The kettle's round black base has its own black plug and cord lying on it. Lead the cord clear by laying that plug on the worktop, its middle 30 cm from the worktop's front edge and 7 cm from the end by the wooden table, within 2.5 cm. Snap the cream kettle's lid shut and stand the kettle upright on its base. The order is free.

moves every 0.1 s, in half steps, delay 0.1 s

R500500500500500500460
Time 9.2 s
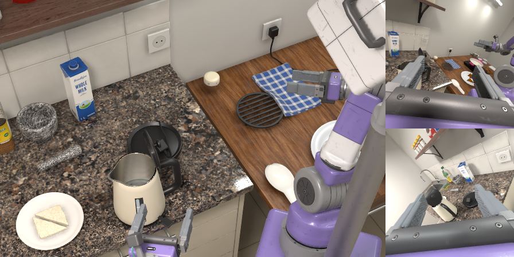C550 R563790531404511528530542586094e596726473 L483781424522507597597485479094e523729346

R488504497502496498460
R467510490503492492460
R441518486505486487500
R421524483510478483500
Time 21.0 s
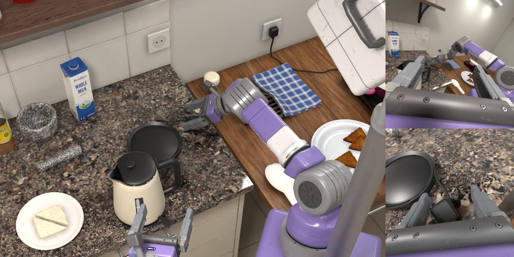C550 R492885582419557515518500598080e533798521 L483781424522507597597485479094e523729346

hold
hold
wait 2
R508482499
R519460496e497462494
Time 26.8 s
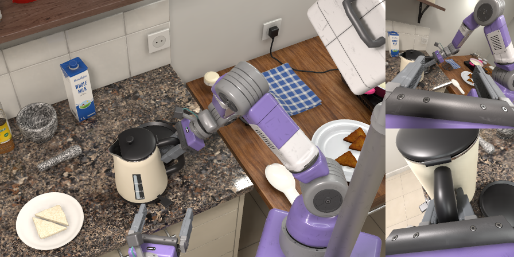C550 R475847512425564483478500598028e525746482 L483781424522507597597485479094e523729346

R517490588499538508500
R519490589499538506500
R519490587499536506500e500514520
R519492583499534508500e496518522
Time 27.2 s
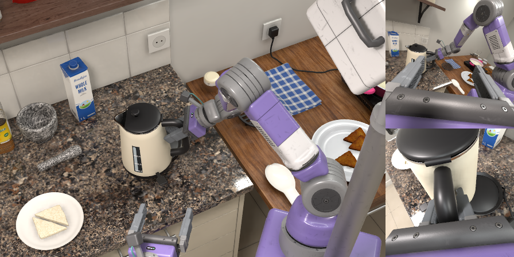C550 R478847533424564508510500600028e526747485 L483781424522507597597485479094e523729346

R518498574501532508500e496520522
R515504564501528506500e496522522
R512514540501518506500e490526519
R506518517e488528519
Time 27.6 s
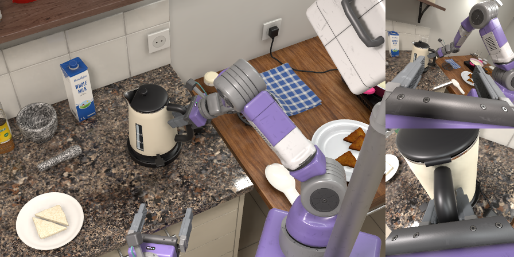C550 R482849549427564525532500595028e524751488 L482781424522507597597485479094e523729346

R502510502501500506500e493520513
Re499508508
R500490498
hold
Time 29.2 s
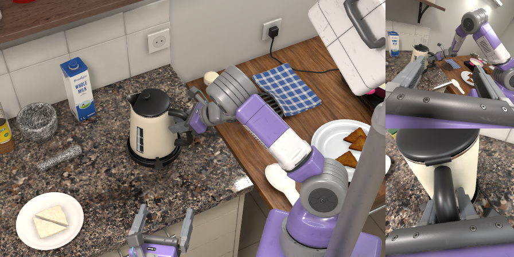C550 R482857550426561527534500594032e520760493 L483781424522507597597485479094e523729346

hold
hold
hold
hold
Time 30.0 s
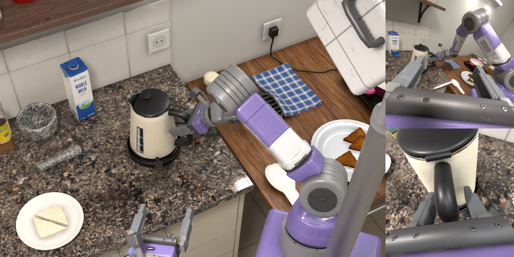C550 R485857549426561527534500594055e520759493 L482781424522507597597485479094e523729346

R569444477
R573444480500496500500
R565454491500490502507e552460504
R546480517500480500500e529498527
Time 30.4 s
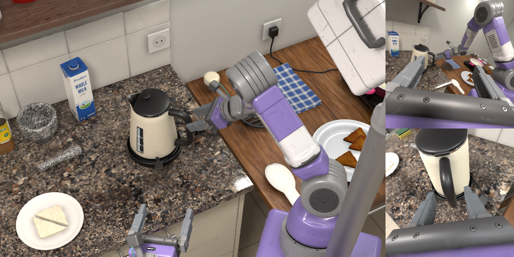C550 R499845545425561526532499595055e531747491 L483781424522507597597485479094e523729346

R528506541498470500500e508534553
R512522556498466500500e497558566
R510530559500464500500e495570568
R508530557500464500500e499578566
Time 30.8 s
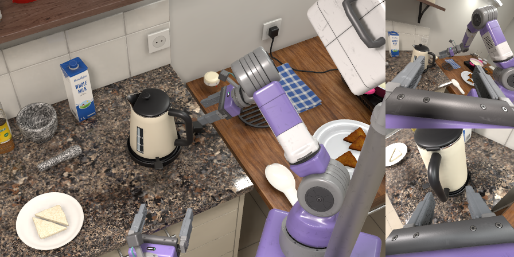C550 R504847554421561509511500599062e534752500 L483781424522507597597485479094e523729346

R508532557500464500500e505584565
R506540557500464500500
R502550557500466500500
R497566548502470500500
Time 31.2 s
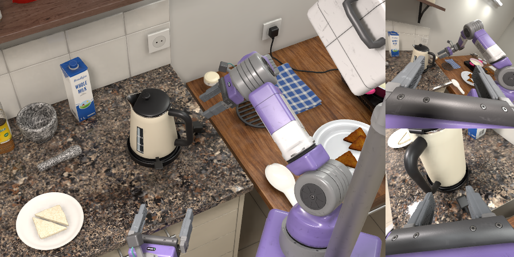C550 R506855566422561487484501599062e535770515 L483781424522507597597485479094e523729346

R490576535502476500500
R488566519502486500500
R487548507
R490524501
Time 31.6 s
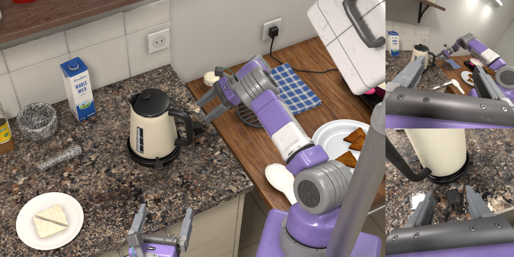C550 R504869572425562475469500595062e540791524 L483781424522507597597485479094e523729346

hold
hold
hold
hold
R490518495e492516499
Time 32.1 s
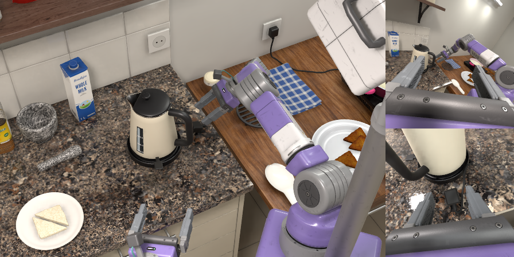C550 R504871572425562476470500595062e540793524 L483781424522507597597485479094e523729346

R483538492e488530497
R475550491
R475550491
R477544491
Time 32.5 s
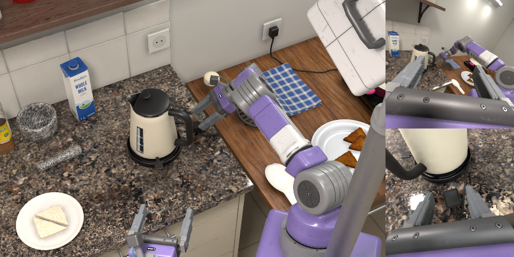C550 R501876571425562476469500595062e538798524 L483781424522507597597485479094e523729346

R483532492
R488516497
hold
hold
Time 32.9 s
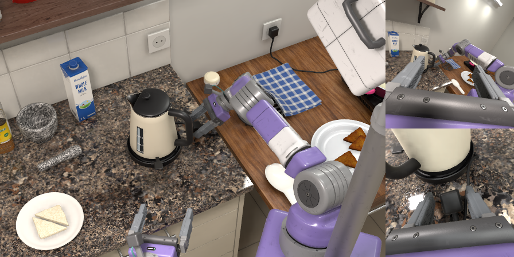C550 R496885569425562476469500595062e537803524 L483781424522507597597485479094e523729346

R502500500500500500460
R500500500500500500460
R500500500500500500460
hold
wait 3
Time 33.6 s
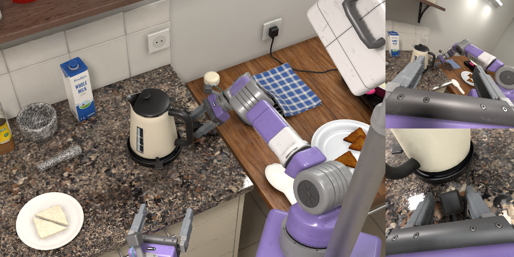C550 R496885569425562476469500595062e537803524 L483781424522507597597485479094e523729346

R500500500500500500460
R500500500500500500460
hold
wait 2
R499488510500502500500
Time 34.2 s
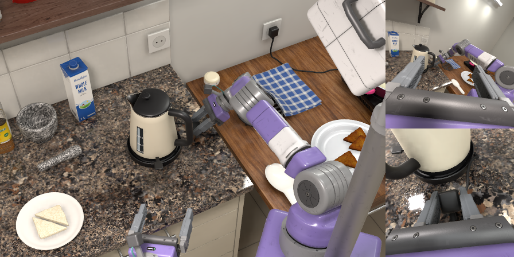C550 R496885569425562476469500595039e537803524 L483781424522507597597485479094e523729346

R497478524500504500500
R495480544500510500500
R494490558500516500500
R492496559500518502500
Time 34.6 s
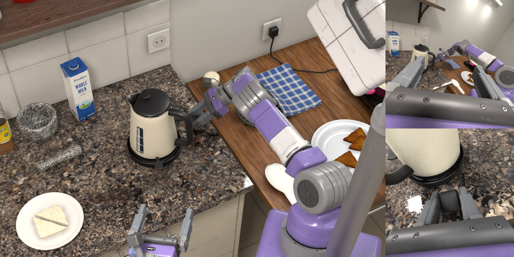C550 R496881576424562480474500597039e539804525 L483781424522507597597485479094e523729346

R492498551500516502500
R497502526500506500500
R502504498500494500500
R507506477502484500500
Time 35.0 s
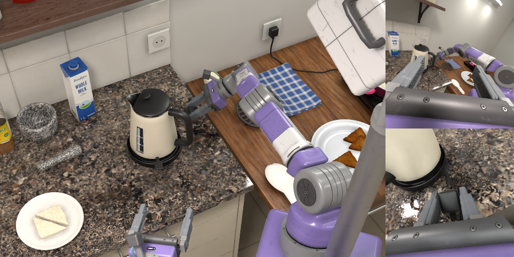C550 R495881584423562485481500598039e545810527 L483781424522507597597485479094e523729346

R508510467500480500500
R505514470500484500500
R502518480500490500540
R499510490500496500540
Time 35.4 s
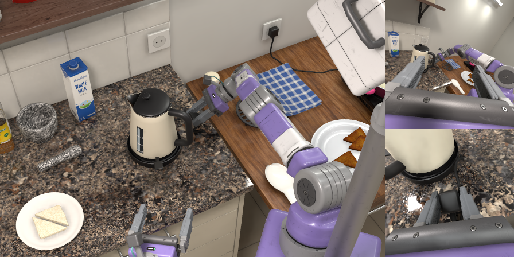C550 R496884579425562477471500596039e545811527 L483781424522507597597485479094e523729346

R500504496500498500540
R500502498500500500540
R500502500500500500540
R500500500500500500535
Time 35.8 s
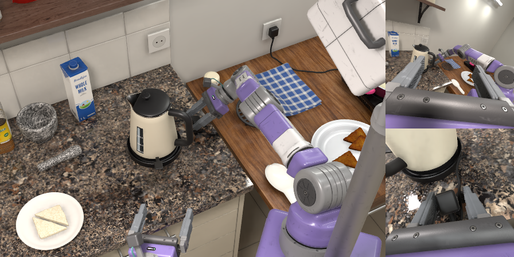C550 R496885577425562475469500595061e545812526 L483781424522507597597485479094e523729346

hold
R500498500
hold
hold
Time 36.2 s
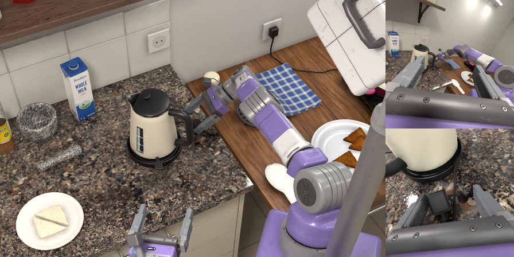C550 R496885577425562475469500595088e545812527 L483781424522507597597485479094e523729346

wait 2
R500500500500500500460
R500500500500500500460
R500500500500500500460
hold
R500500500500500500460
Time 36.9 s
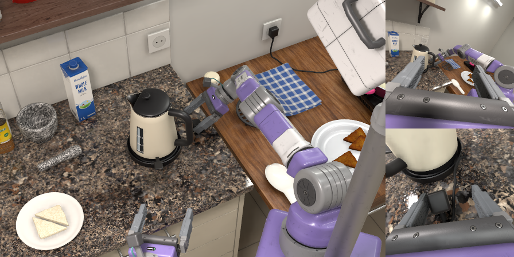C550 R496885577425562475469500595076e545812526 L483781424522507597597485479094e523729346

R500500500500500500460
R500500500500500500460
R500502500500500500460
hold
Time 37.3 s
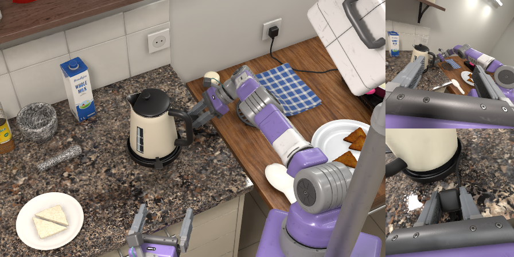C550 R496885577425562475469500595039e545812527 L483781424522507597597485479094e523729346

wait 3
R497486512500504500500
R493474525500510500500
R486476539500518500500
R483486546500528500500e494500499
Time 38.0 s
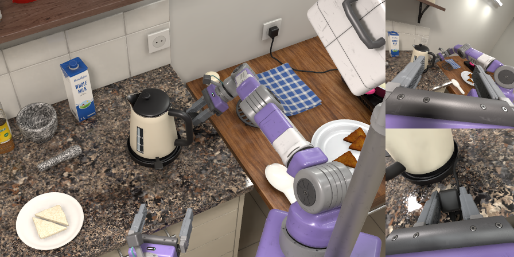C550 R495882580424562478472500596039e545811527 L483781424522507597597485479094e523729346

R480494550500532500500
R480496550502532500500
R486498539502526502500
R491498527500518502500
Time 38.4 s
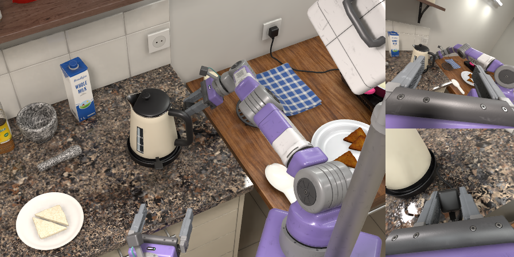C550 R492881590422562494493500600039e544811526 L483781424522507597597485479094e523728346

R496498516500510500500
hold
hold
R500500500
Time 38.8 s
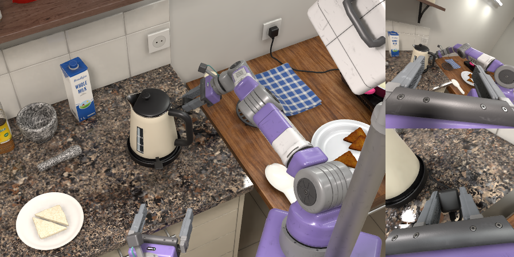C550 R491880593421561501501500600039e544811526 L483781424522507597597485479094e523728346

R500500498
R503502488500496500500
R507502477500488500500
R512504463500480500500
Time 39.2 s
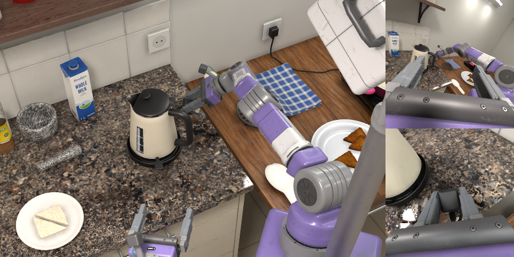C550 R491880592421562500500500600039e544810526 L483781424522507597597485479094e523728346

R517506452500474500500
R515510451500474500500
R512512459500480500500
R509516471500486500500
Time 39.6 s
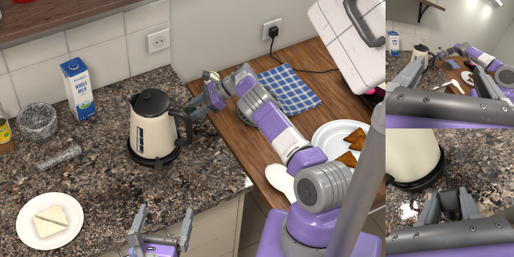C550 R494882582423562486482500598039e543808526 L483781424522507597597485479094e523728346

R506518481500492500525
hold
hold
R500500500
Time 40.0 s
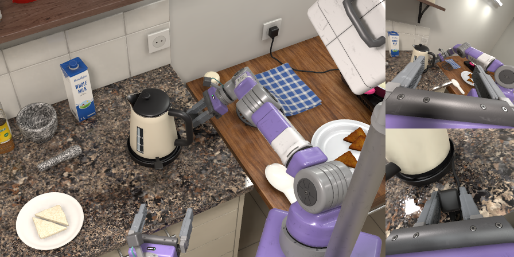C550 R495885579423562482477500597039e543809526 L483781424522507597597485479094e523728346

hold
R500502500
hold
hold
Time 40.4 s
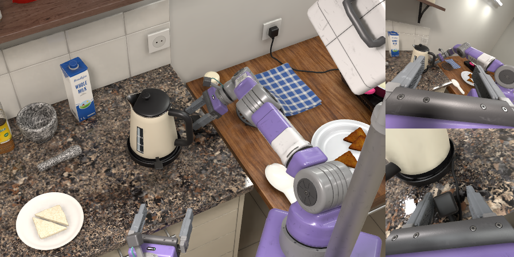C550 R495885579423562482477500597064e543809526 L483781424522507597597485479094e523728346

R500500500500500500524
hold
hold
hold
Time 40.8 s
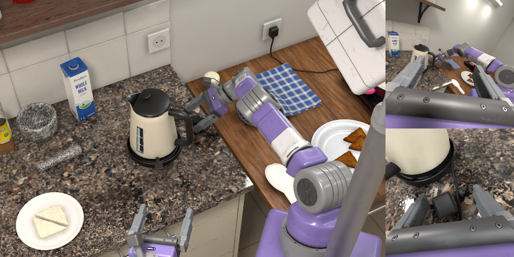C550 R495885579423562482477500597088e543809526 L483781424522507597597485479094e523728346

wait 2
R508482503
R516464504
R526444505e494456501
R534432506
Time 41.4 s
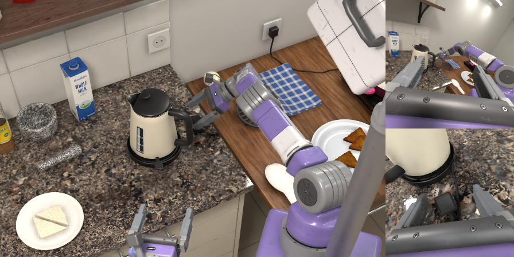C550 R498880579423562482477500597088e542806526 L483781424522507597597485479094e523728346

R544424507
R554424506
R558424504
R556430504
